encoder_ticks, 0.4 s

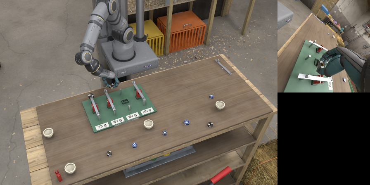R joints 59 21 18 96 30 79 -116, 389 -182 134, -1 3 -100, 41 91 2, 20, tips 12 24 104, 20 56 105, 5 56 105. Torso joints 533. Base. Camera 1423 -440 1160, -65 26 -72, 37 93 -1
2721,2291,2256,3140,2389,2947,724,20,12,24,104,20,56,105,5,56,105,533,0,0,2048

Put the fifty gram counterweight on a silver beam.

2750,2324,2233,3132,2381,2941,687,5,14,34,101,19,51,104,5,50,103,533,0,0,2048
